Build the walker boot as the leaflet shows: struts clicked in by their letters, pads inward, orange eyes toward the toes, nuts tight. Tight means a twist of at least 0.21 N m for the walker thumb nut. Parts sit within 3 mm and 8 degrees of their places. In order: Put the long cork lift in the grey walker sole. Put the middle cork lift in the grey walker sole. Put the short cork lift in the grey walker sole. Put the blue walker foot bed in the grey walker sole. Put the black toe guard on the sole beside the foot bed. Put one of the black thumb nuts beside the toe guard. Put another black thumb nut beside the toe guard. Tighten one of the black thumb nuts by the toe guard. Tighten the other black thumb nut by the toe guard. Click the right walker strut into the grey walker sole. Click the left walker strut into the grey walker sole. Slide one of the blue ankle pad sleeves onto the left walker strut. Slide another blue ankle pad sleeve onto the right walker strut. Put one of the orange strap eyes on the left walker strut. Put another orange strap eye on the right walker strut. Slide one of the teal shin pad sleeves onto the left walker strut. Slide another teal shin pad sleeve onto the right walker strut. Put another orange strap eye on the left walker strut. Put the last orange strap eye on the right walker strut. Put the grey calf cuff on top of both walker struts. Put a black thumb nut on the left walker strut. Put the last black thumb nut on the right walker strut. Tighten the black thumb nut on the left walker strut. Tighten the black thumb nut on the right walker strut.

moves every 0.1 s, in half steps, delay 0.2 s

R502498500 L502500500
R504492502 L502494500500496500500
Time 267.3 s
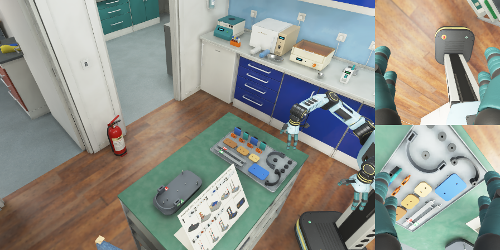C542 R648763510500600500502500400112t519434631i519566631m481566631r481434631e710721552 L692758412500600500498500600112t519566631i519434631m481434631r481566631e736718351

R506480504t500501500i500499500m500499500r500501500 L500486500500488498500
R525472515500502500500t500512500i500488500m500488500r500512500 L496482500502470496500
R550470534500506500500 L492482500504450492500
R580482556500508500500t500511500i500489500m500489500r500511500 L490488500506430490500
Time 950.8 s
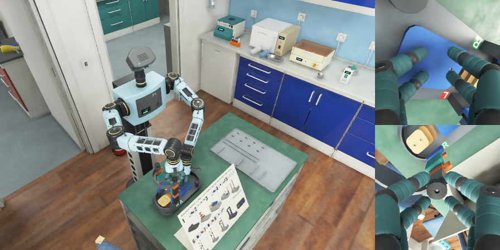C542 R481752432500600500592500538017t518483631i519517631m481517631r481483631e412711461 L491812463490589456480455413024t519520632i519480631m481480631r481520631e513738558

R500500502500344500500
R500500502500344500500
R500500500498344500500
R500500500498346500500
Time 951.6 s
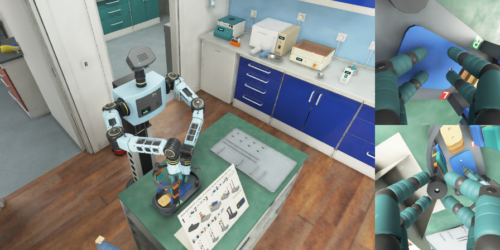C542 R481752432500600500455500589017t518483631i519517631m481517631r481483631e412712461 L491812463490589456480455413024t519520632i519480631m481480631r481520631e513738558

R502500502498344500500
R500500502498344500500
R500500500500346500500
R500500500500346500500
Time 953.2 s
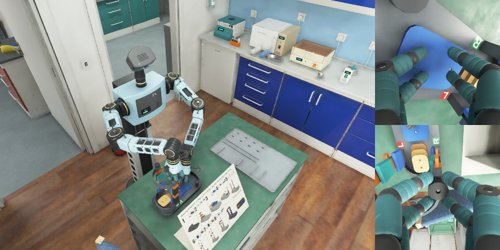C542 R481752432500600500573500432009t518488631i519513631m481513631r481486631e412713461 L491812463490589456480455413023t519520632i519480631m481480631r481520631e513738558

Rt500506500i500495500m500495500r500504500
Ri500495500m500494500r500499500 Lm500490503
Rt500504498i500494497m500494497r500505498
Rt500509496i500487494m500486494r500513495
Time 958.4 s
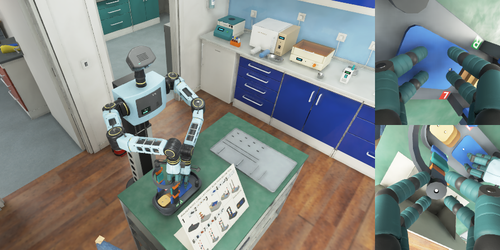C542 R481753432500600500497500600017t519483631i519517631m481517632r481483631e412712461 L491812463490589456480455413023t519520632i519480631m481480631r481520631e513738558

R500500502498344500500
R500500500500344500500
R500500500500344500500
R500500500500344500500
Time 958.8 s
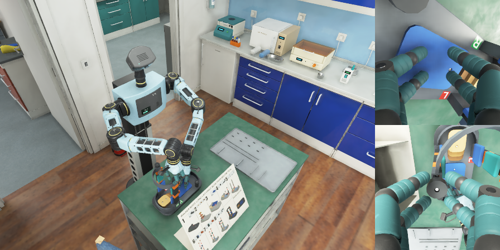C542 R481753432500600500421500561017t519483631i519517631m481517632r481483631e412712461 L491812463490589456480455413023t519520632i519480631m481480631r481520631e513738558

R500500502500346500500
R500500502500346500500
R500500502500346500500
R500500500500344500500 Li500492501
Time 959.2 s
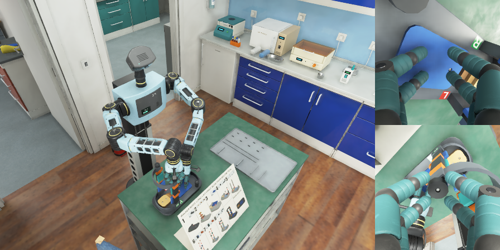C542 R481753432500600500402500478017t519483631i519517631m481517632r481483631e412712461 L491812463490589456480455413023t519520632i519480631m481480631r481520631e513738558

R500500500500344500500
R500500500500344500500
R502500502500344500500
R500500502500344500500 Li500492502
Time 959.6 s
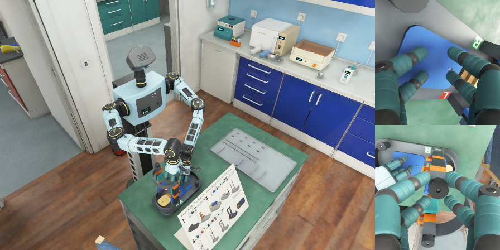C542 R481753432500600500454500411017t519483631i519517631m481517632r481483631e412713461 L491812463490589456480455413024t519520632i519480631m481480631r481520631e513738558

R500500502500344500500t500506500i500494500m500494500r500506500
R500500500500346500500
R500500500500372500500t500506500i500494500m500494500r500506500
R500500500500418500500t500506500i500494500m500494500r500506500
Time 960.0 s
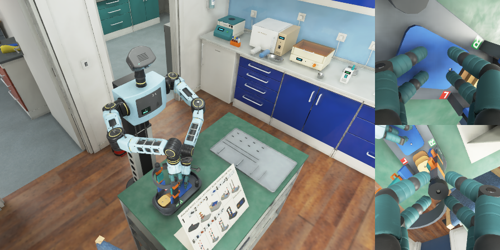C542 R481753432500600500540500408016t519484631i519516631m481516632r481484631e412713461 L491812463490589456480455413024t519520632i519480631m481480631r481520631e513738558

R500500502t500506500i500494500m500494500r500506500
Rt500506500i500494500m500494500r500504500
Rt500503499i500495498m500495498r500505498
Rt500508497i500488495m500488495r500512495
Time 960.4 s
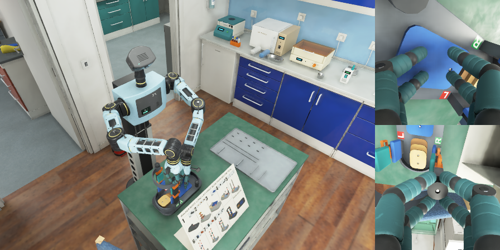C542 R481753432500600500583500444002t519492632i519510632m481510632r481490632e412713461 L491812463490589456480455413024t519520632i519480631m481480631r481520631e513738558

Rt500511494i500483491m500482491r500519491 Lm500490503
Rt500513494i500481491m500481491r500520491
R500500502500508500500i500482491
R502498504500548500500t499510495r500514492
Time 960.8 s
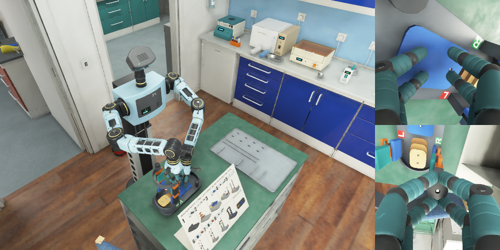C542 R481753432500600500583500445000t519495631i519507631m481504631r481496630e412713461 L491812463490589456480455413024t519520632i519480631m481480631r481520631e513738558

R502498504500596500500t499505498i500489495m500491496r500509496
R502498504500634500500t499504498i500491496m500493496r500507497e504492502
R502498504500650500500t499505498i500490495m500491496r500508496 Lm500491503
R500500504500654500500
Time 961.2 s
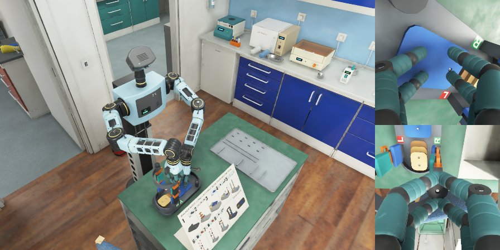C542 R481753432500600500570500429000t520498630i519505631m481503631r481498630e412713461 L491812463490589456480455413024t519520632i519480631m481480631r481520631e513738558

R500500504500656500500t499506497i500489495m500490495r500509495
R500500502500656500500t499505497
R502500502500656500500i500490495r500508496
R502500502500656500500t499506497i500488494r500509495
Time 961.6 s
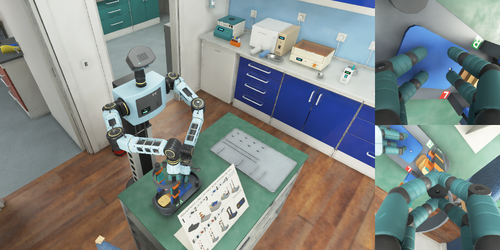C542 R481753432500600500492500400000t520498630i519505631m481504631r481497630e412712461 L491812463490589456480455413024t519520632i519480631m481480631r481520631e513738558

R502500502500656500500t499507497i500486493m500487494r500511494
R500500502500656500500 Lm500490502
R500498502500654500500
R500500502500654500500t499505497i500489495m500490495r500509496
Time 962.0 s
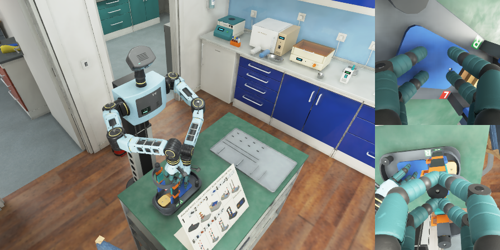C542 R481753432500600500418500443000t520498630i519505631m481504631r481498630e412712461 L491812463490589456480455413024t519520632i519480631m481480631r481520631e513738558

R502500502500656500500t499505498i500491496m500492496r500508497
R502500502500656500500i500491495r500508496
R502500502500656500500i500489495m500491495r500509496 Li500493503
R500500502500656500500t499504498i500492496m500493496r500507496
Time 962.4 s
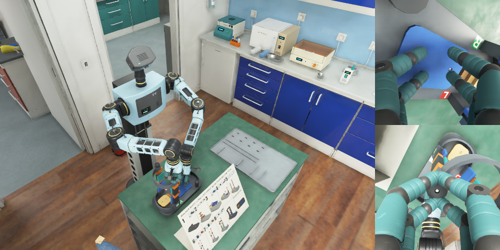C542 R481753432500600500403500526000t520497630i519504631m481503631r481497630e412712461 L491812463490589456480455413024t519520632i519480631m481480631r481520631e513738558

R500500502500656500500e502490502
R500500502500656500500
R500500502500654500500t499506497i500490495m500491495r500509495
R500500502500654500500t499507497i500488494m500489495r500511495 Li500492502
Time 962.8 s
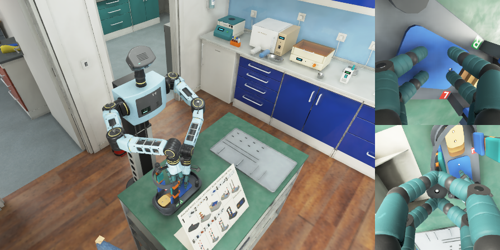C542 R481753432500600500459500591000t520497631i519504631m481503631r481497630e412712461 L491812463490589456480455413023t519520632i519480631m481480631r481520631e513738558

R500500502502656500500
R500500502502656500500t499508496m500488494r500512494
R500500502502656500500t499506497i500490495m500491495r500509495
R500500502500656500500i500491496m500492496r500508496
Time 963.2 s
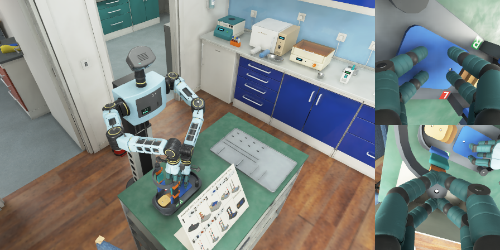C542 R481753432500600499544500590000t520496631i519504631m481503631r481497631e411711461 L491812463490589456480455413023t519520632i519480632m481480631r481520631e513738558

R500500502500648500500r500509496
R500500502500606500500t499501499i500496497m500497498r500504498
R500500504500558500500t499493500i500505499m500506500r500494500
Rt499487501i500512500m500513501r500487501 Li500492501
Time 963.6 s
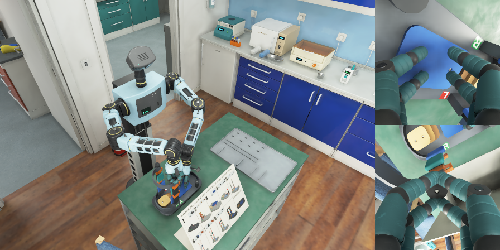C542 R481753432500600500599500515000t520497630i519504631m481503631r481497630e412711461 L491812463490589456480455413023t519520632i519480632m481480631r481520631e513738558

Rt499487501i500513501m500513501r500486501
Rt499489501i500513501m500514501r500486501
Rt500496500i500507500m500510500r500490500
R500500500500500500500i500502500m500503500r500497500 Lm500490502
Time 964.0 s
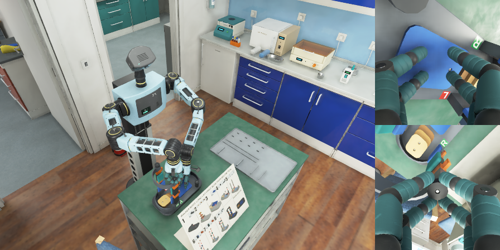C542 R481753432500600500600500498013t519485631i519514631m481513631r481486631e412711461 L491812463490589456480455413024t519520632i519480631m481480631r481520631e513738558

R500500500500492500500t500501500i500499500m500499500r500501500
R500500500500454500500t500501500i500498500m500497500
R500500502500408500500
R500500502500374500500
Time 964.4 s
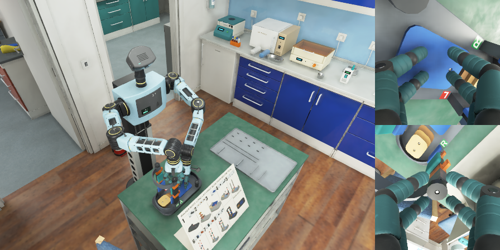C542 R481753432500600500600500499019t519482631i519518631m481519631r481481631e412711461 L491812463490589456480455413023t519520632i519480631m481480631r481520631e513738558

R500500502500358500500r500501500 Li500491502
R500500502500354500500
R500500502500352500500
R500500502500352500500
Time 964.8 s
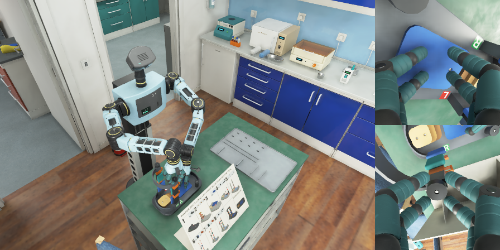C542 R481753432500600500584500555017t519483631i519517631m481517631r481483631e412711461 L491812463490589456480455413023t519520632i519480631m481480631r481520631e513738558

R500500500500352500500
R500500500498352500500
R500500502498352500500
R500500502498352500500
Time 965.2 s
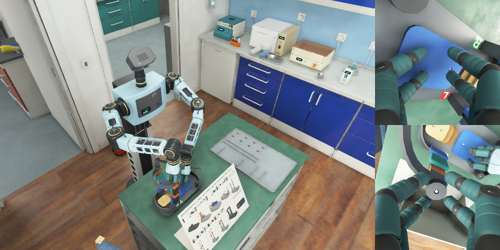C542 R481753432500600500505500600017t519483631i519517631m481517631r481483631e412712461 L491812463490589456480455413023t519520632i519480631m481480631r481520631e513738558

R500500502500354500500
R500500502500354502500
R500500502500352502500
R500500502500352500500
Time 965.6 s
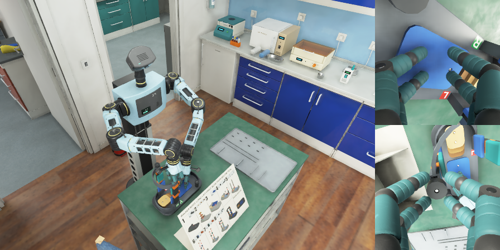C542 R481753432500600500429500570017t519483631i519517631m481517631r481483631e412712461 L491812463490589456480455413023t519520632i519480631m481480631r481520631e513738558

R502500500500352500500
R500500500500352500500 Lm500490503
R500500502500352500500t500505500i500495500m500495500r500505500
R500500502500352500500
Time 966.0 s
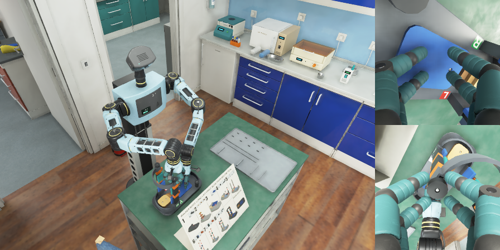C542 R481753432500600500400500494017t519483631i519517631m481517631r481483631e412713461 L491812463490589456480455413023t519520632i519480631m481480631r481520631e513738558

R500500502500360498500t500505500m500495500
R500498500500400498500t500505500i500495500m500495500r500505500
R500498502500444500500t500505500i500495500m500495500r500505500
Rt500505500i500495500m500495500
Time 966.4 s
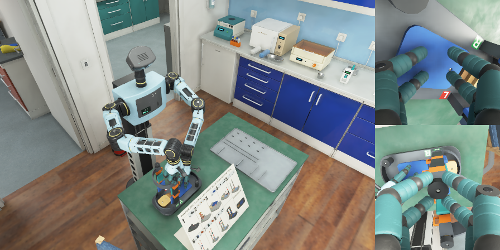C542 R481753432500600500436500423008t519488631i519512631m481512631r481488631e412713461 L491812463490589456480455413023t519520632i519480631m481480631r481520631e513738558

R502500502t500501500i500501500m500494500r500505500
Rt500502499i500498499m500497499r500503500 Li500491503
Rt500506497i500491496m500492496r500507497
Rt500510496i500485494m500488494r500511495
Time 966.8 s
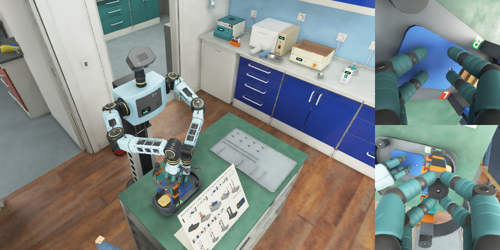C542 R481753432500600500449500414004t519491632i519511632m481508632r481492631e412713461 L491812463490589456480455413023t519520632i519480631m481480631r481520631e513738558

Rm500488494r500511494 Li500491502
Rr500510495
R502500502
hold
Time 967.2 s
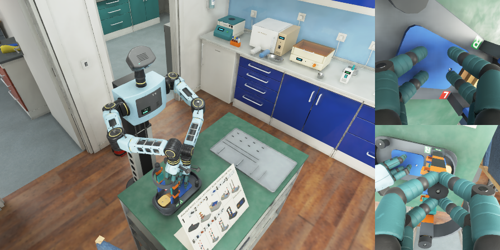C542 R481753432500600500448500414000t519495630i519508630m481507631r481494631e412713461 L491812463490589456480455413024t519520632i519480631m481480631r481520631e513738558

Lm500490502
Rm500490496
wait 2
Rt499506497i500487494m500487493r500512494
R502500502500508500500t499507496i500486493m500486492r500513493
R502500502500548500500
R502498502500596500500
R502498502500634500500m500487493
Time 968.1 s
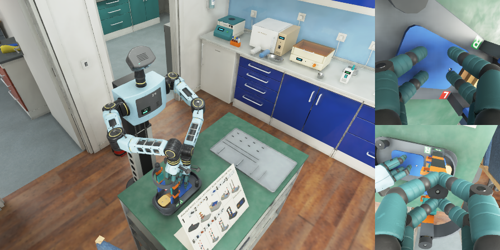C542 R481753432500600500443500418000t519497629i519504630m481504630r481496629e412713461 L491812463490589456480455413024t519520632i519480631m481480631r481520631e513738558

R502498502500650500500e498492504
R502498502500654500500
R502498502500656500500 Li500491501
R500498502500656500500
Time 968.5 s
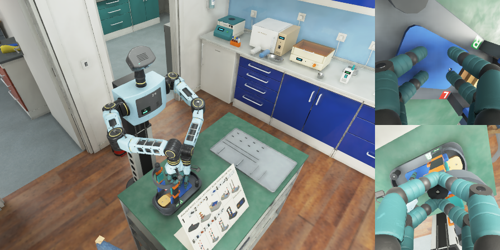C542 R481753432500600500404500471000t519498629i519504630m481504630r481497629e412713461 L491812463490589456480455413024t519520632i519480631m481480631r481520631e513738558

R500498504500656500500
R500498504500656500500 Lm500490502
R502496504500648500500t499506497r500511494 Li500492502
R502496502500608500500t499500499i500496497m500495497r500504497
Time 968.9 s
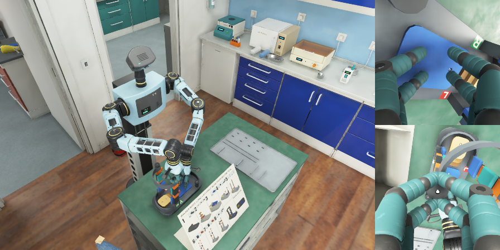C542 R481753432500600500417500556000t519497629i519504630m481504630r481497629e412712461 L491812463490589456480455413024t519520632i519480631m481480631r481520631e513738558

Rt499487502i500511501m500511501r500489501
Rt499482501i500521502m500520501r500478502
R502498504500506500500t500480501i500524502m500521500r500475502
R502498504t500485500i500524501m500519500r500476501
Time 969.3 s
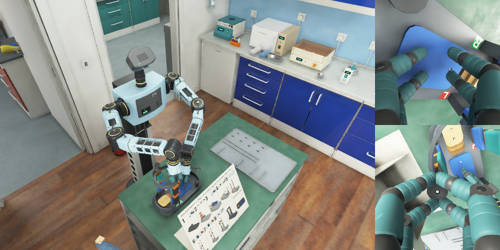C542 R481753432500600500461500592005t518487631i519508629m481511630r481491629e412712461 L491812463490589456480455413024t519520632i519480631m481480631r481520631e513738558

Rt500493500i500511500m500508500r500490500
Rt500498500i500503500r500498500
Ri500498500m500499500
Rt500501500
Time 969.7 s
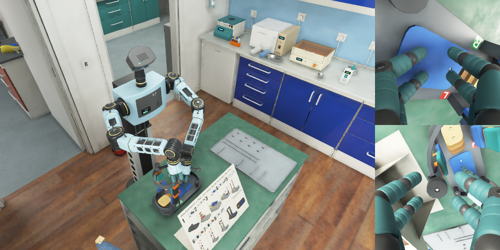C542 R482753432500600500462500592038t518473631i519527631m481527631r481473631e412712461 L491812463490589456480455413024t519520632i519480631m481480631r481520631e513738558

Rm500499500
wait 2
R508500504502502496500
R516498507504506490500 Li500492503m500491503
R522498509505508486500
R522498507505508484500
R516500505505506488500
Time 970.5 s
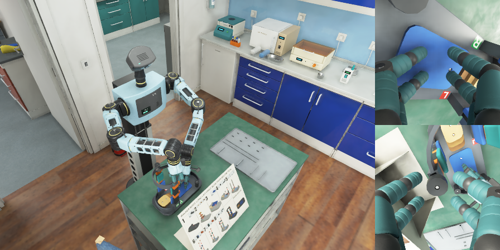C542 R484753433504600502464500593036t518474631i519527631m481526631r481473631e412712461 L491812463490589456480455413023t519520632i519480631m481480631r481520631e513738558

Li500492502m500490502
hold
Rt500504500i500496500m500496500r500504500
hold
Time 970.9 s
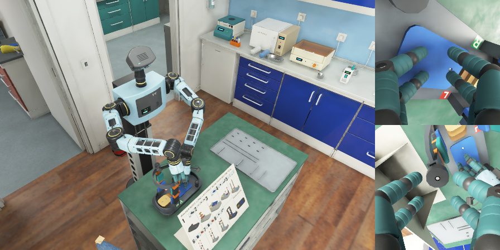C542 R486753433509599504466500594036t518474631i519527631m481526631r481473631e411713461 L491812463490589456480455413023t519520632i519480631m481480631r481520631e513738558

Rt500504500i500496500m500496500r500504500
Rt500504500i500496500m500496500r500504500
Rt500504500i500496500m500496500r500504500
Rt500504500i500496500m500496500r500504500
Rt500499500i500496500m500496500r500504500 Li500491502
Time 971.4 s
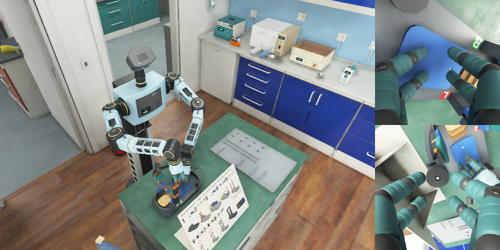C542 R486753433510599504466500594026t518479631i519522631m481521631r481478631e411713461 L491812463490589456480455413023t519520632i519480631m481480631r481520631e513738558

Ri500501500m500496500r500504500
R500500502m500496500r500504500
Rm500496500r500504500
Rm500496500r500504500
